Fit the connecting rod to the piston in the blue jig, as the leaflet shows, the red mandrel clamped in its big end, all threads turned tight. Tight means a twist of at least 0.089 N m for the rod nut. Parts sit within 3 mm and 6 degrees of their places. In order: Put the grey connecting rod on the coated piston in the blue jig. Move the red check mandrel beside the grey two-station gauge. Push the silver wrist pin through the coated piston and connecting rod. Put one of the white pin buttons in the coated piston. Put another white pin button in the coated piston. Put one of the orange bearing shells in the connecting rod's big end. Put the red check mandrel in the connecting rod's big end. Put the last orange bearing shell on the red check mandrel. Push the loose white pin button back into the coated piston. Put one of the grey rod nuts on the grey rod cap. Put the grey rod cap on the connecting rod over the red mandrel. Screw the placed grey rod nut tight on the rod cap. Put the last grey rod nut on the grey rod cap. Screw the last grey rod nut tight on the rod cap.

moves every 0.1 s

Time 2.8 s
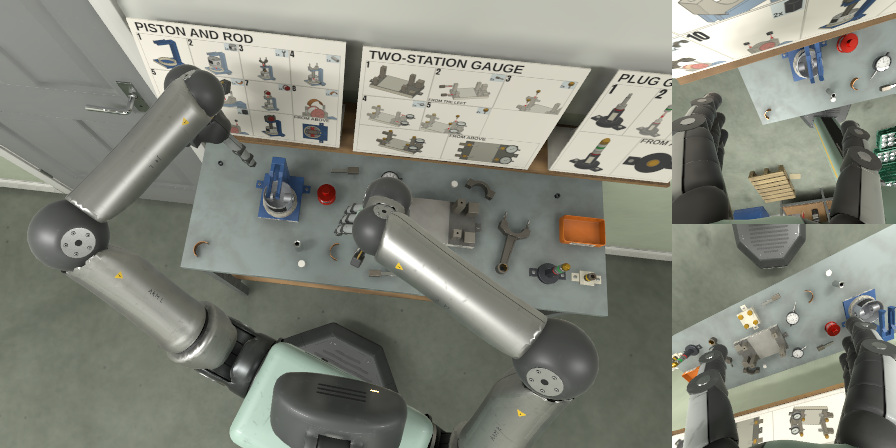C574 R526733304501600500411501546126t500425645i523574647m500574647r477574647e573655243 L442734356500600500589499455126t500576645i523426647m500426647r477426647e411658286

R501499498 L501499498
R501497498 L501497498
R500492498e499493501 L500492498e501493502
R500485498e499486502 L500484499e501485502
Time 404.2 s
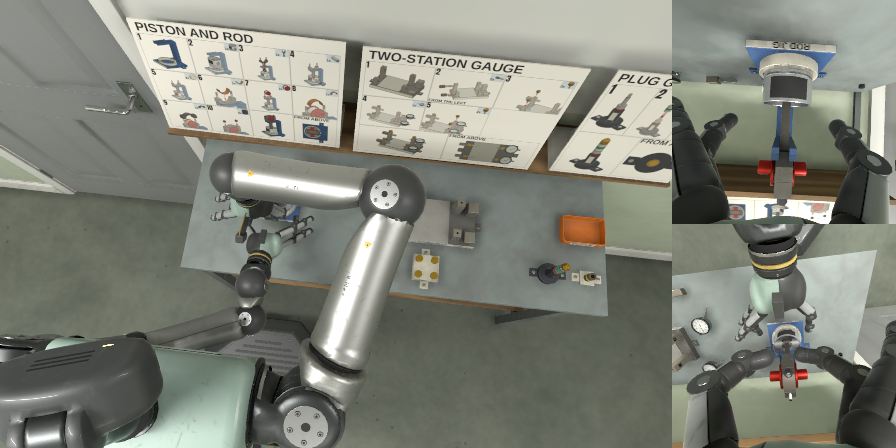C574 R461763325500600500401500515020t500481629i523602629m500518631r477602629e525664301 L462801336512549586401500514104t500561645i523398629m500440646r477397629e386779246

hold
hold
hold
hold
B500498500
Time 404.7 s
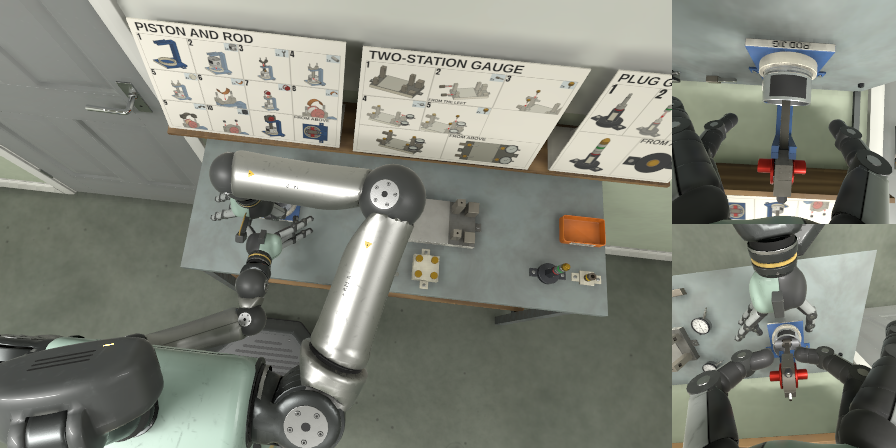C574 R461763325500600500401500515020t500481629i523602629m500518631r477602629e525664301 L462801336512549586401500514104t500561645i523398629m500440646r477397629e387779245

B500490500
B501476499
B502462498
B502454498
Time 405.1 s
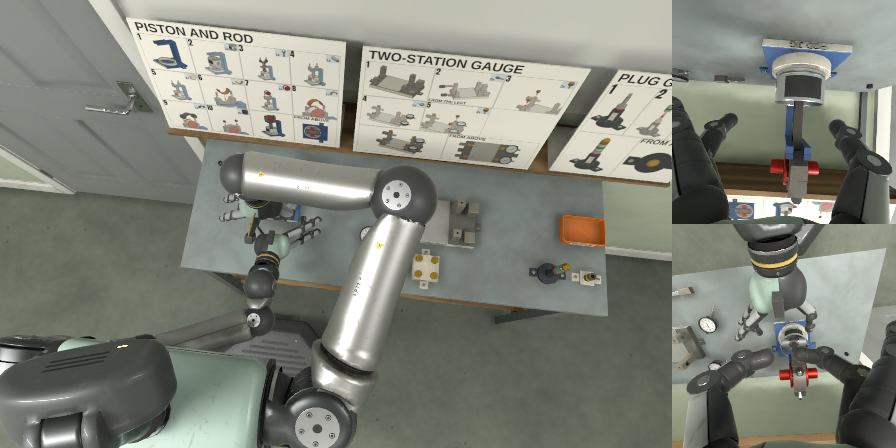C574 R468763324501600500401501515020t500481629i523602629m500518631r477602629e534664300 L470801335513549586401501514104t500561645i523398629m500440646r477397629e396779245

B502452498
L501499499 B502459498
R495499499 B502472499
B501489500
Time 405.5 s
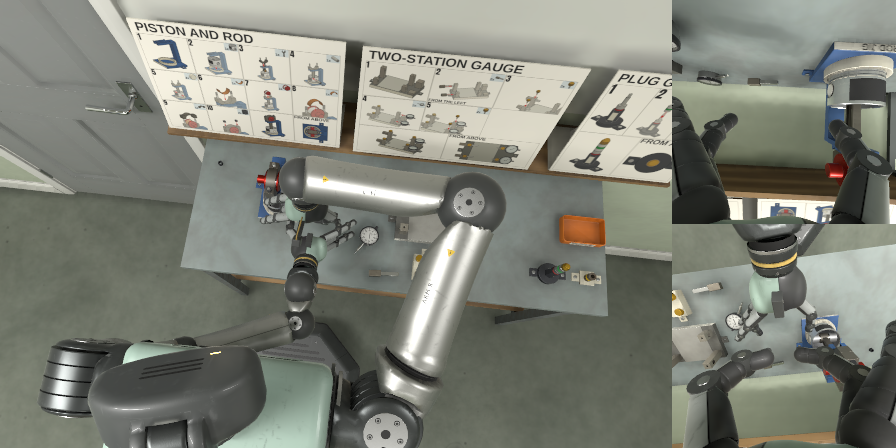C574 R491763322499600500401499516020t500481629i523602629m500518631r477602629e552664299 L491801333512549586401499514104t500561645i523398629m500440646r477397629e414779244

hold
hold
hold
hold
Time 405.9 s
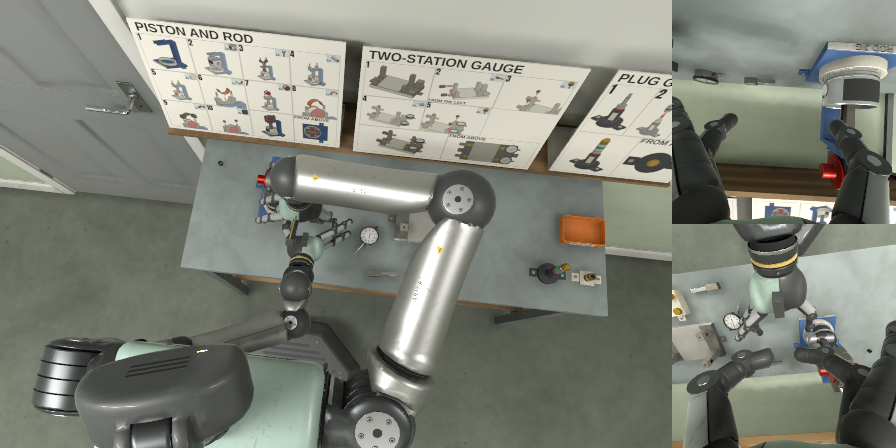C574 R487763323501600500401501515020t500481629i523602629m500518631r477602629e552664299 L488801334513549586401500514104t500561645i523398629m500440646r477397629e413779244

hold
hold
hold
hold
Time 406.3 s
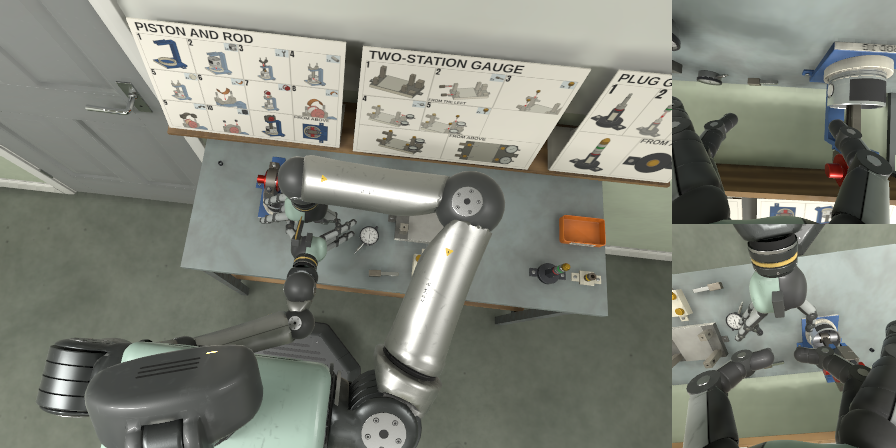C574 R489763322500600500401500516020t500481629i523602629m500518631r477602629e553664298 L490801334512549586401500514104t500561645i523398629m500440646r477397629e414779244

hold
L494500494m500503500e497501490
Rt500496499m500504499 L487502488499500499500t500496500m500506500e492502479
Rt500492500m500507499 L477504482498500499500t500493500m500509500e480502478
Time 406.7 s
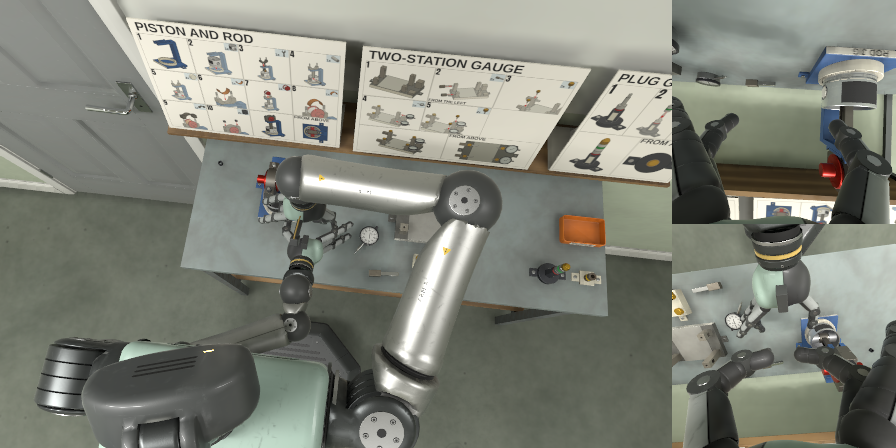C574 R489763323500600500401500516021t500480629i523602629m500518631r477602629e552665299 L487801331513550586401501514101t500561645i523398629m500442646r477397629e412780239

Rt500489500m500510499 L469504479498500499500t500490500m500511500
Rt500487502m500512501 L463505482497500498500t500490500m500512500
Rt500487505m500512505 L459505488497500498500t500492500m500512495
Rt500487510m500512510 L457505496497500499500t500494500m500512490
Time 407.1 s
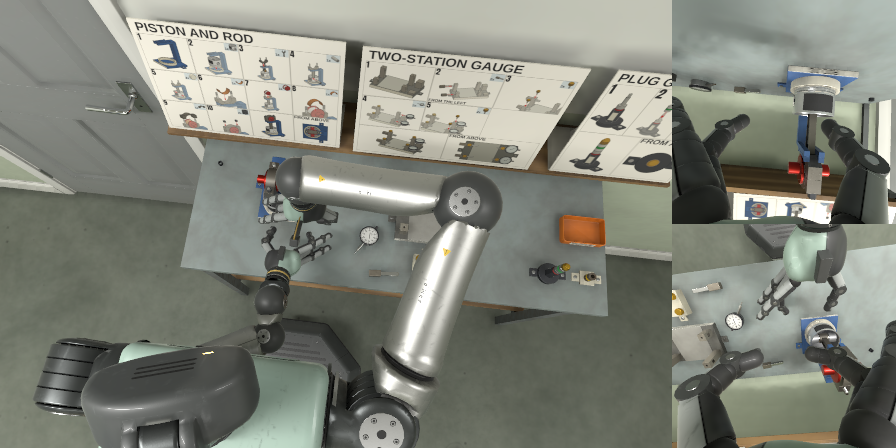C574 R489763322500600500401500516041t500470630i523602629m500529631r477602629e553664299 L474803325514553584401503515081t500552645i523398629m500454646r477397629e396780232

Rt500489512m500512513 L457504502497500499500t500494499m500511486
Rt500489511 L458503504497500499500t500493496m500510489
Rt500489507m500511507 L458503504498500499500t500491492m500510493
Rt500489504m500511503 L457504504498500498500t500491489m500510497
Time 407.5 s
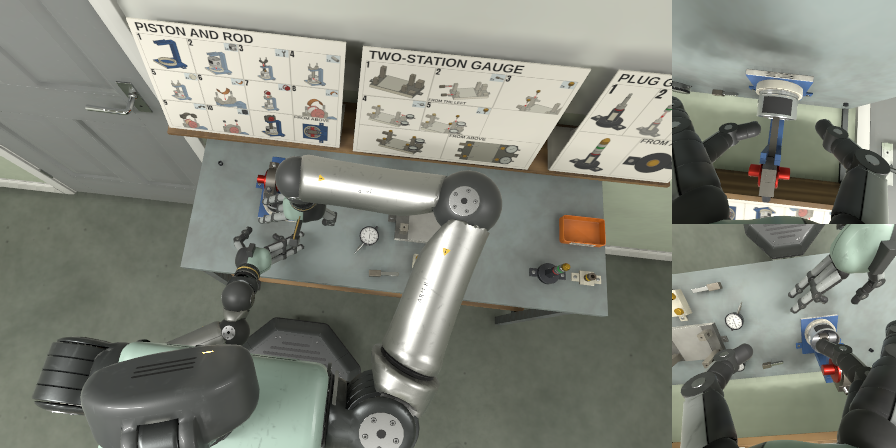C574 R489763323500600500401500516070t500456642i523602629m500543644r477602629e553665299 L456805326515556581401505515059t500545644i523398629m500469632r477397629e376776232

Rt500489502m500513502 L457504504497500498500t500490487m500510499e447479509
Rt500488500m500512500 L456503505497500499500t500490490m500505500
Rt500490499m500509500 L457503506497500499500t500491494m500505500
Rt500493499 L460504509497500499500t500493498m500504500
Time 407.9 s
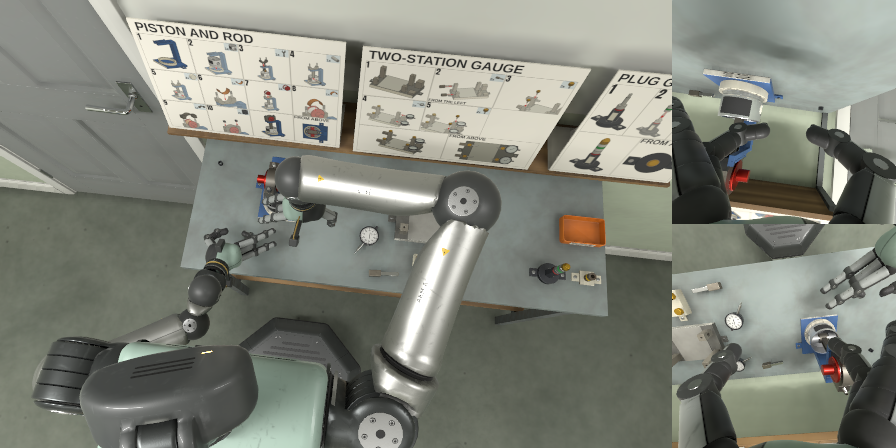C574 R488763323500600500401500516101t500440645i523602629m500559647r477602629e553665299 L435807329517560579401509514035t500531629i523398629m500478631r477397629e354765236

Rm500503500 L463505513497500498500t500494500
Rt500498500 L469506520497500498500t500494501
L475506526497500499500t500494501
L483505529497500499500t500495500
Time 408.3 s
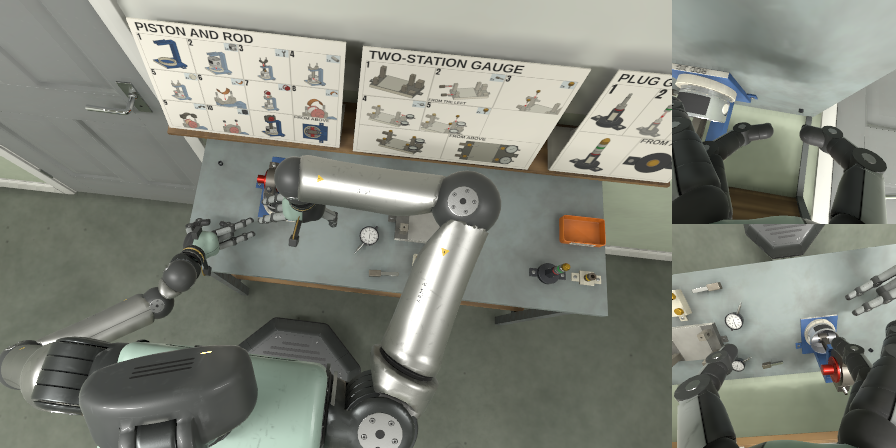C574 R488763322500600500401500516107t500437645i523602629m500561647r477602629e553665299 L421810337518563576402511514025t500524629i523398629m500482631r477397629e340753242

L489505531497500499500t500496500
L493505532497500499500t500500499m500503499r500501501
L496505532497500499500t500497498i500502502m500507497r500504504
L497505532497500498500t500498500i500500499m500499500r500500501
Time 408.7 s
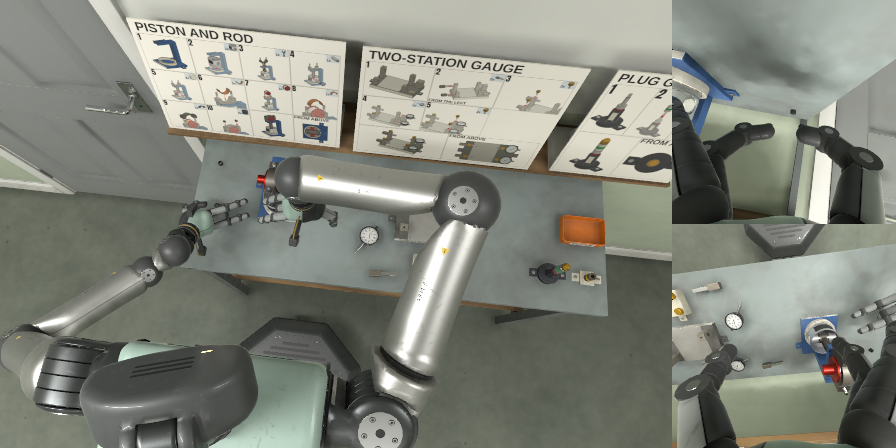C574 R488763323500600500401500516107t500437645i523602629m500561647r477602629e552665299 L417813350519565574402513513021t500522629i523398629m500483630r477398629e341753250

L497505532m500498501
L496505532498501499500
L497506533497501499500i500496496r500499499
L496505533497500499500i500496496r500498498
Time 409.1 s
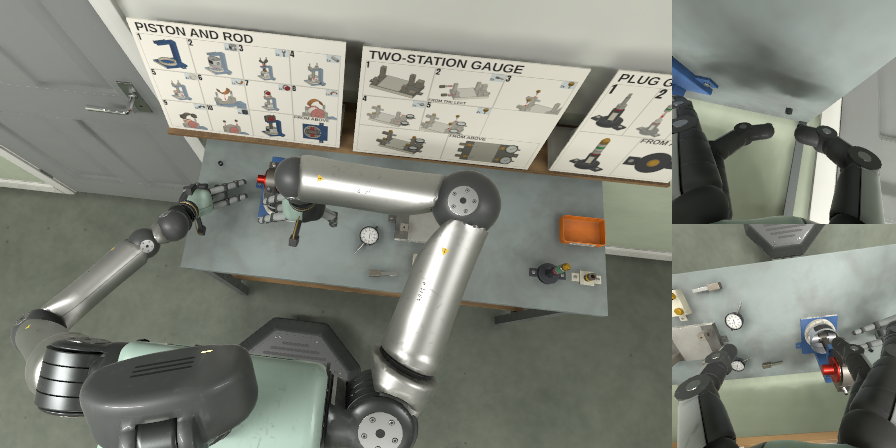C574 R488763323500600500401500516107t500437645i523602629m500561647r477602629e552664298 L415816367520568571402516513020t500520629i523401633m500482631r477399631e346755259

L497505530498500499500i500496496
L497504525498500499500
L498502518
L499500509
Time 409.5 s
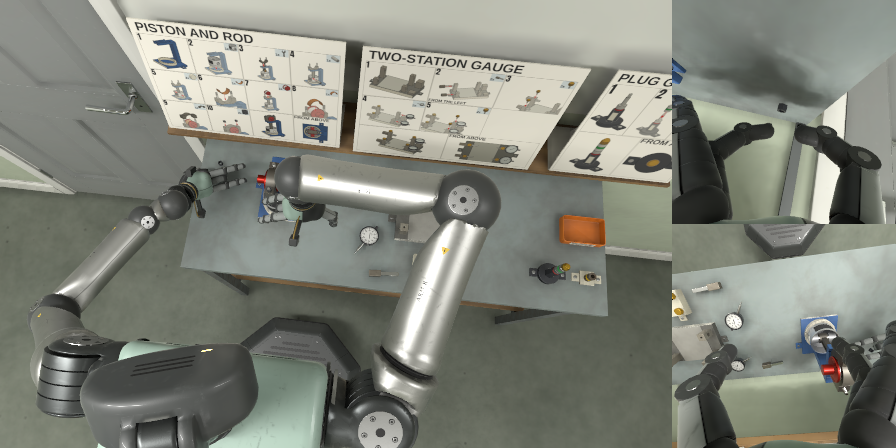C574 R488763323500600500401500516107t500437645i523602629m500561647r477602629e552664298 L414818377521569569402518512020t500520629i523401633m500482631r477399631e351757266

L500499502i500496496
hold
hold
Li500496496
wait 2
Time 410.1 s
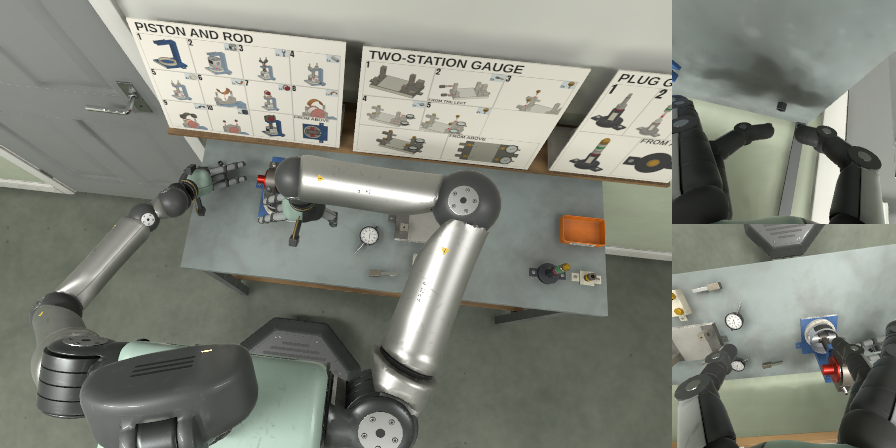C574 R488763323500600500401500516107t500437645i523602629m500561647r477602629e553664298 L414819379521570569402518513020t500520629i523402633m500482631r477399631e352757267

hold
Li500496496
R503500498 L502499499
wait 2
R501499499 Li500496496
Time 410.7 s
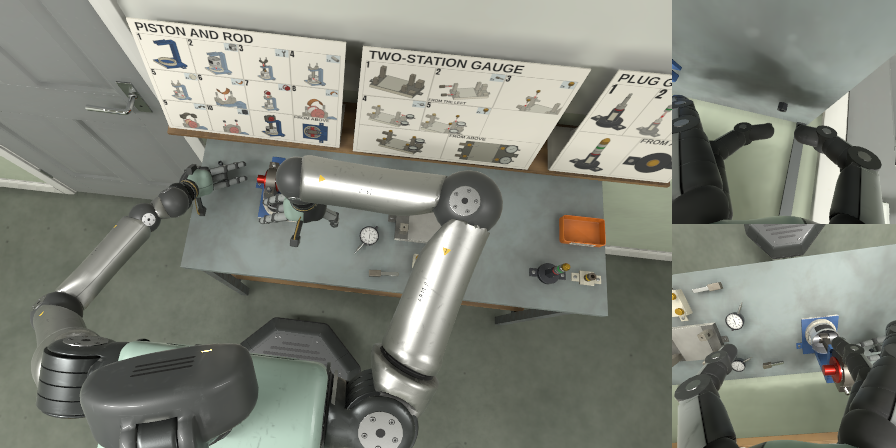C574 R489763322500600500401500516107t500437645i523602629m500561647r477602629e553665298 L414819379521570569402517513020t500520629i523402633m500482631r477399631e352757267

hold
hold
L502501502500503500500
L503505507500506500500i500496496
L504508511500507500500
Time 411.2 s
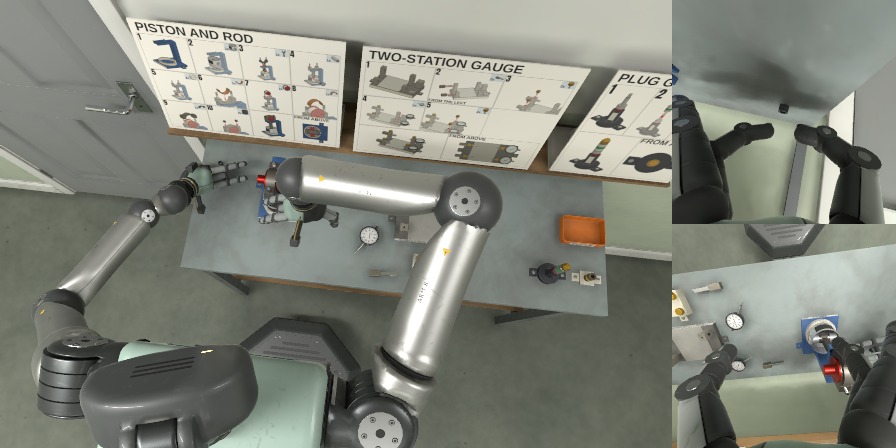C574 R489763322500600500401500516107t500437645i523602629m500561647r477602629e553665298 L415820381525570567403517518020t500520629i523403634m500482631r477399631e353757269

L505510511500506500500
L505509511500504500500
L504509509
L504508507i500496497
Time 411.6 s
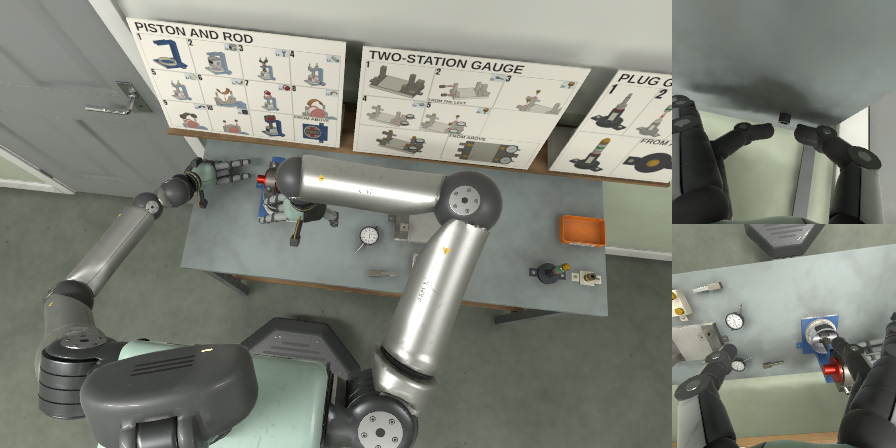C574 R489763323500600500401500516107t500437645i523602629m500561647r477602629e553665298 L417825386529570566404518523020t500520629i523403634m500482631r477399631e357758273

L504507506
L503504504
Li500496496
hold
Li500496497
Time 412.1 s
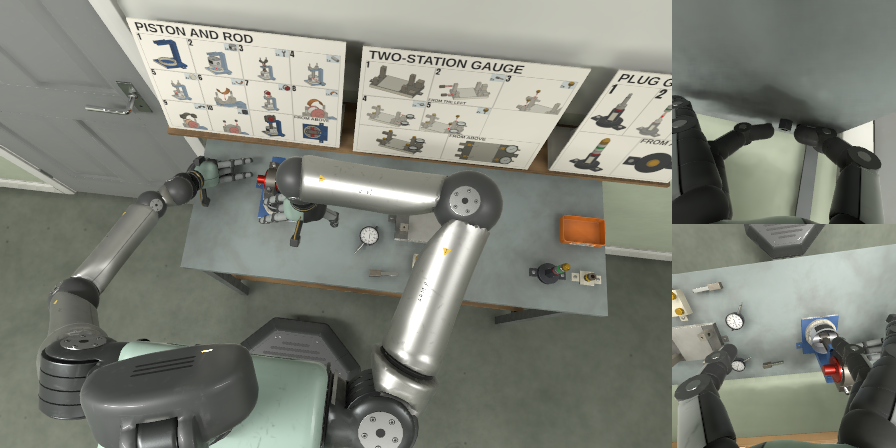C574 R489763322500600500401500516107t500437645i523602629m500561647r477602629e553665298 L418827388528570566404517523019t500519629i523401632m500482631r477399631e359759275

hold
hold
L500500497500501500500i500499499
L499500496500502500500
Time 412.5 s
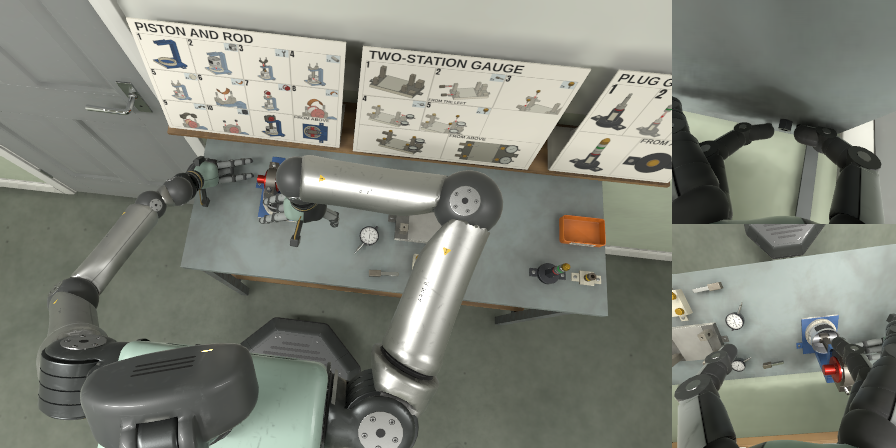C574 R489763322500600500401500516107t500437645i523602629m500561647r477602629e553665298 L418827388529570566404517524019t500519629i523397629m500482631r477399631e359758275

hold
Lt500501500
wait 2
Lt500497500m500503500r500498498
Lt500495500m500505500
hold
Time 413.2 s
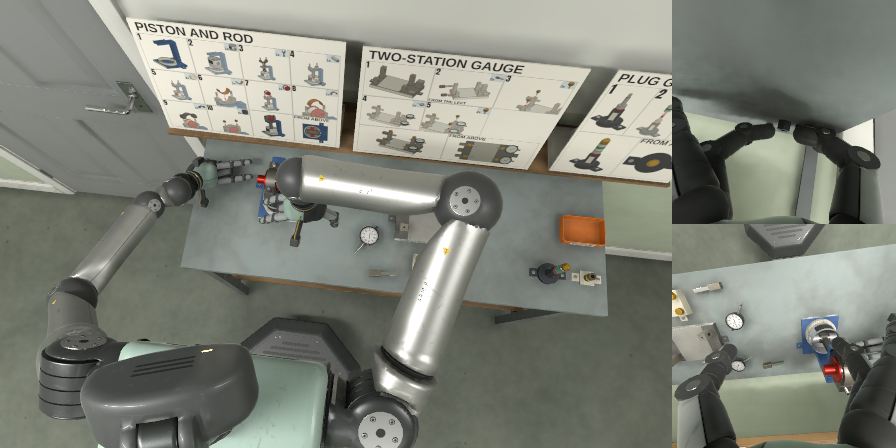C574 R489763322500600500401500516107t500437645i523602629m500561647r477602629e553665298 L417827387529570565405517525018t500519629i523398629m500483631r477399631e358758275

Lm500505500r500498498
Lt500497500m500505500
Lt500497500m500505500
Lt500500499m500502499
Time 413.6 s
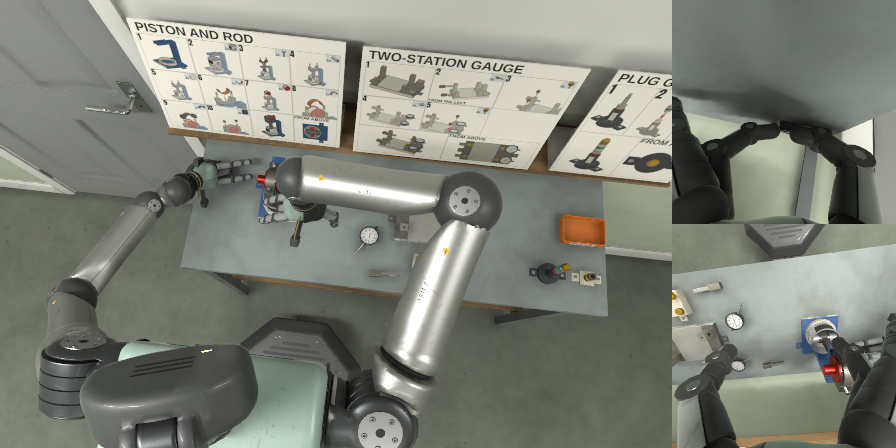C574 R489763322500600500401500516107t500437645i523602629m500561647r477602629e553665298 L417827387529570565405517525009t500515629i523398629m500488631r477400631e358758274

L501499499t500498498i500503503m500505496r500500499
Lt500496497i500506505m500509494r500503503
Lt500497498i500506505m500506496r500506505
Lt500497499i500506505m500506498r500506504
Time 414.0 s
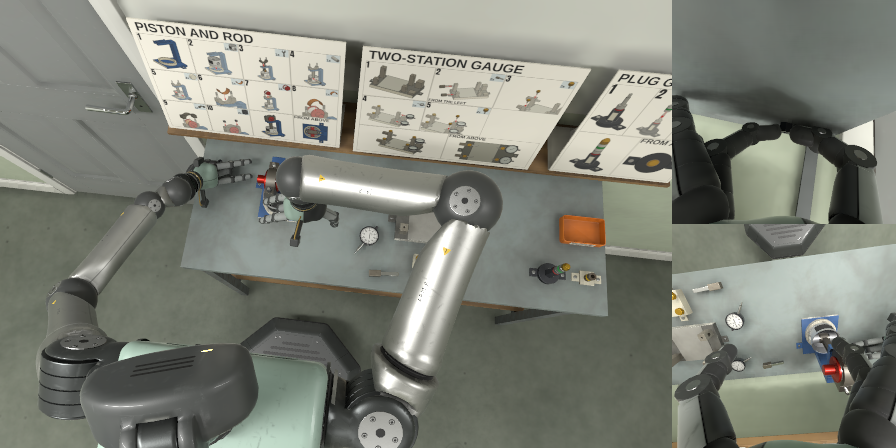C574 R489763322500600500401500516107t500437645i523602629m500561647r477602629e553665298 L417827387530570565405517525007t500515628i523402633m500490630r477403634e358758274

Li500506505m500504498
Li500506505
Li500503502m500504498r500505503
Lr500506504
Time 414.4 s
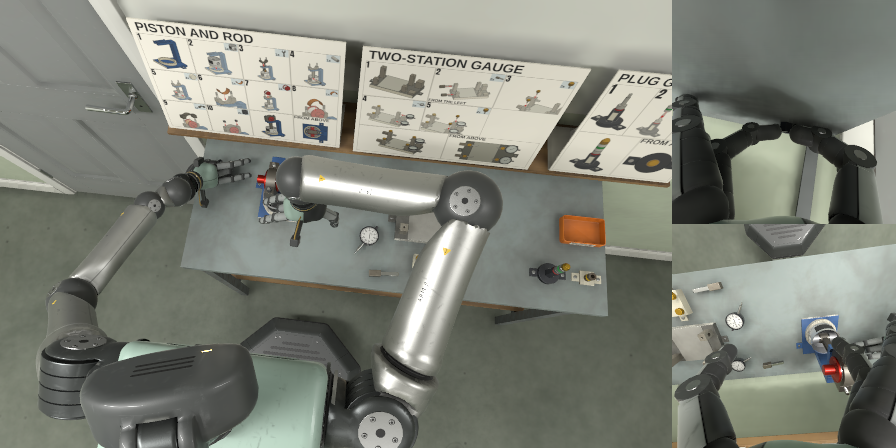C574 R489763322500600500401500516107t500437645i523602629m500561647r477602629e553665298 L417827387530570565405518525007t500515629i523407637m500490630r477410639e358758274

Li500502501m500505497r500507504
Lt500496498i500505503m500506497r500507504
Lt500495497i500507504m500507496
Li500507504m500508495r500505503
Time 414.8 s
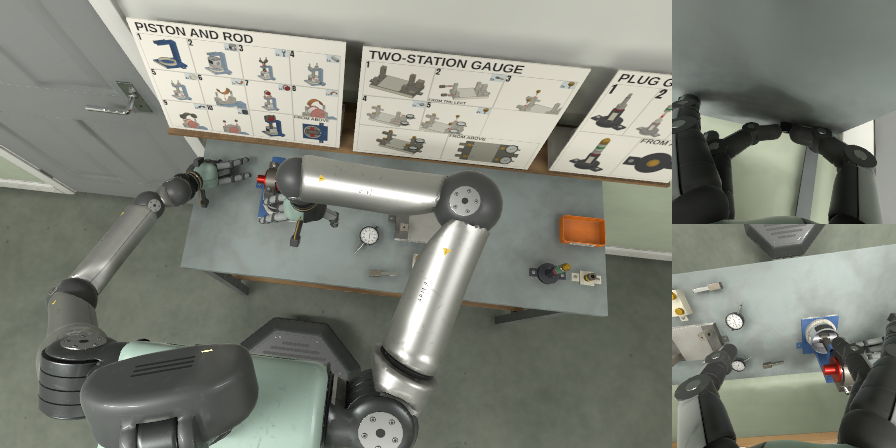C574 R489763322500600500401500516107t500437645i523602629m500561647r477602629e553665298 L417827387530570565405518525007t500515629i523409638m500490630r477417643e358758274

Lt500494497i500507504m500509495r500504502
L500497499i500507504
L500492499t500493497i500507504m500510495
L499485497t500493496i500507504r500502501
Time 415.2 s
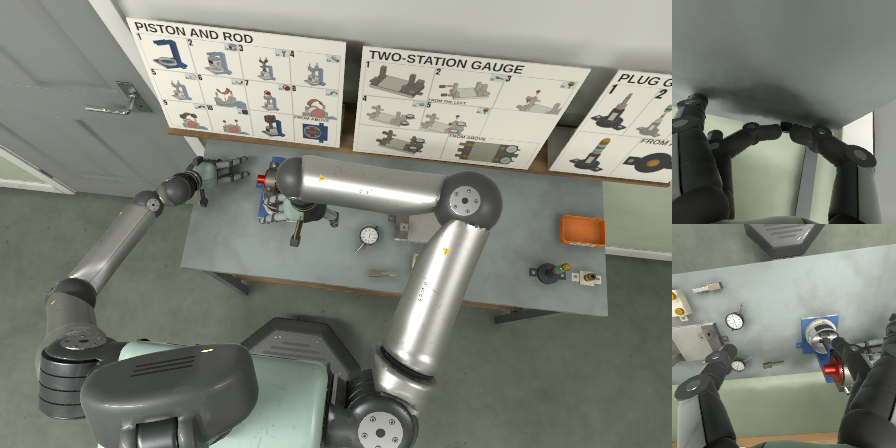C574 R489763323500600500401500516107t500437645i523602629m500561647r477602629e553665298 L417825387530570565405518524007t500515629i523416642m500490630r477421645e358758274

L498478494t500494497i500507504m500508496
R501499498 L497477491t500496498m500506498
L498481492i500502501m500504498r500499499
L499488495i500498499r500496498
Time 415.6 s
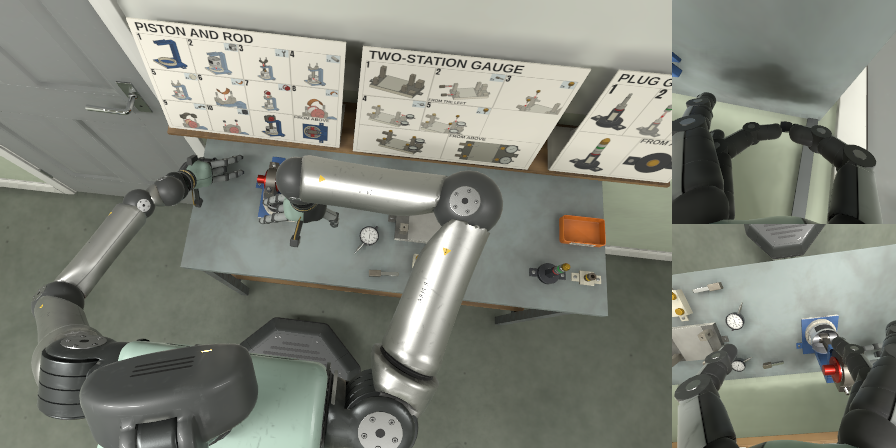C574 R489763322500600500401500516107t500437645i523602629m500561647r477602629e553665298 L416817384529570565405517524007t500515629i523421645m500490631r477422645e353755272

L501494498i500497498
Lt500497498i500496498m500505497r500496498
hold
hold
hold
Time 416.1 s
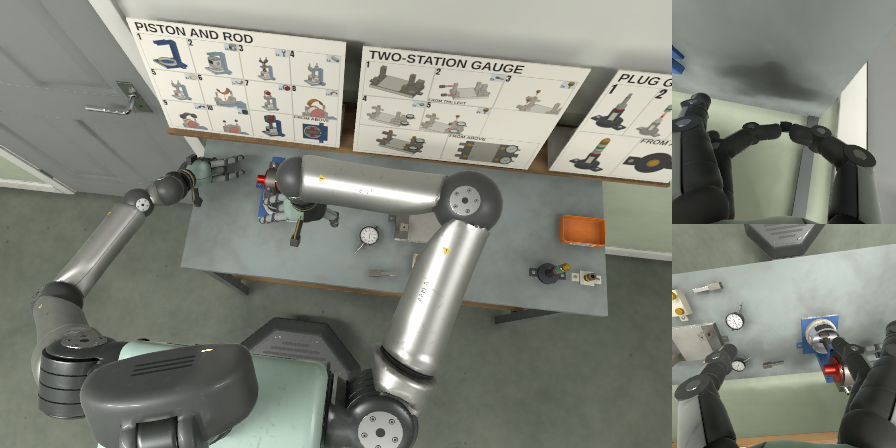C574 R489763323500600500401500516107t500437645i523602629m500561647r477602629e553665298 L416816384530570565405517525007t500515629i523417643m500490631r477417643e352755272

R498506502505498502500
R495515505511495504500
R493522507515493506500 Lr500499499
R491526509518492507500
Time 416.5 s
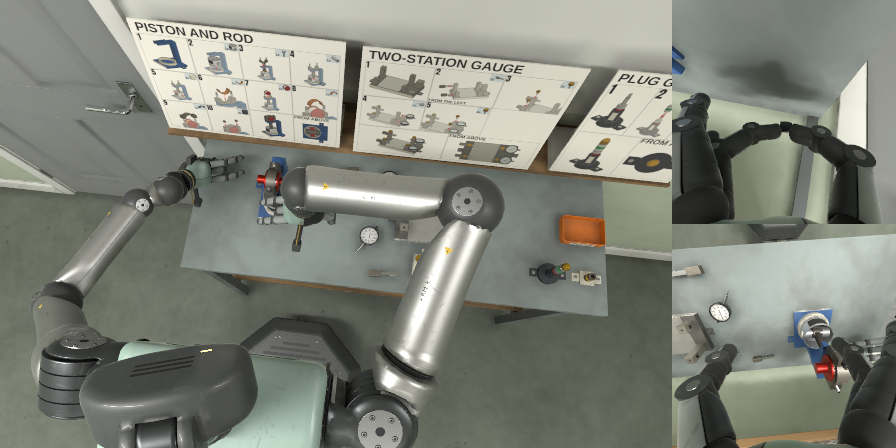C574 R486769325495599513401493509107t500437645i523602629m500561647r477602629e556669299 L416816384530570565405518525007t500515629i523416642m500490631r477417643e352755272

R488531507520491506500
R487534505521492505500e499528507
R484536503523493504500
R483536501523494503500
